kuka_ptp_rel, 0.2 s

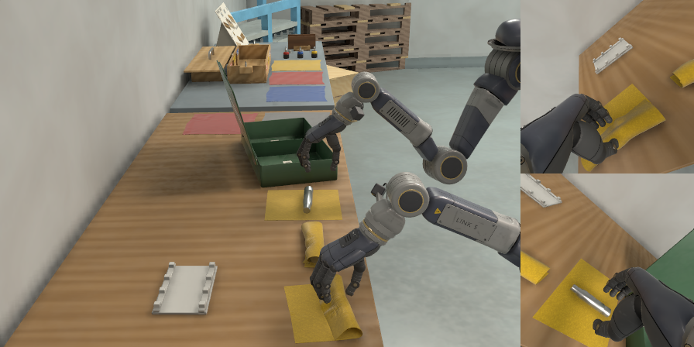R joints -23 42 16 92 -15 -95 1, 575 -116 952, -1 0 -100, 100 0 -1, 50, tips 15 14 124, 21 79 126, 4 79 125, -12 80 122, -28 81 109. L joints 59 42 -52 90 32 -76 6, 554 364 887, 2 0 -100, -100 -9 -2, 29, tips 15 -26 124, 21 -69 125, 4 -71 125, -12 -73 121, -27 -74 109. Torso joints 564. Base. Camera 621 1350 1542, 7 -92 -38, -100 -6 -4

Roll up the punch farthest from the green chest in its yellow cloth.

R: PTP_REL {A1 0.00, A2 0.01, A3 0.00, A4 -0.05, A5 -0.01, A6 0.02, A7 0.01}
R: GRIP(50.0)
L: PTP_REL {A1 0.82, A2 -1.04, A3 -0.13, A4 1.01, A5 -0.13, A6 0.76, A7 -0.74}
L: GRIP(34.5)
L: SET_thumb({thumb_x 0.2, thumb_y 4.0, thumb_z 1.0})
L: SET_index({index_x 0.0, index_y -2.1, index_z 1.0})
L: SET_middle({middle_x 0.0, middle_y -1.2, middle_z 1.1})
